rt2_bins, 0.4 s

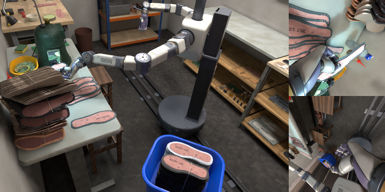R 534 -113 923, -42 91 1, 12 7 -99, 47, tips 15 16 124, 21 78 125, 4 77 126, -12 78 122, -28 80 109. L 660 761 911, 91 41 0, 10 -22 97, 0, tips 15 -39 125, 20 -54 125, 4 -51 125, -13 -47 122, -28 -49 109. Base. Camera -267 1540 1706, 30 -70 -65, -89 -45 6

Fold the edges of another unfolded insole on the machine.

0 128 128 128 128 128 128 131 128 128 128 128 128 128 128 128 128 128 128 128 128 128 128 128 120 128 128 128 113 255 128 128 128 128 128 128 128 128 128 128 128 128 128 128 128 128 128 128
